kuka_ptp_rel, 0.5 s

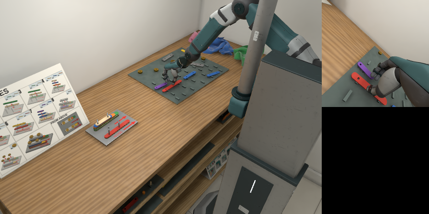R joints -87 55 94 -6 1, 72 627 54, -1 0 -100, 6 100 0, 24, tips 15 27 125, 24 66 125, 6 66 125. Torso joints 720. Base. Camera -934 -144 924, 59 49 -64, 65 -76 3

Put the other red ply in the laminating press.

PTP_REL {A1 -0.14, A2 3.01, A3 -0.77, A4 -2.26, A5 0.10}
GRIP(24.1)
